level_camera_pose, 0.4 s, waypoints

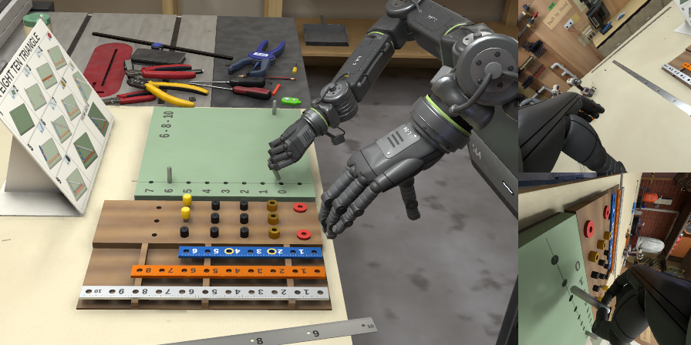R 43 754 1207, -80 58 12, -15 0 -99, 0, tips 14 29 90, 16 46 92, 5 37 53, -9 36 47, -18 35 43. L 137 435 594, 0 100 0, 98 0 18, 81, tips 13 10 103, 18 -89 104, 3 -90 105, -11 -90 102, -24 -88 86. Base. Camera 829, 2 54 84, 100 -3 0
R511688552420558512485500401000t500500500i500500500m500500500r500500500l500500500 L534609398500600500598500518081t500500500i500500500m500500500r500500500l500500500 B500500500

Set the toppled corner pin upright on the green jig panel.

R512691552420558512485500401000t501505499i501494497
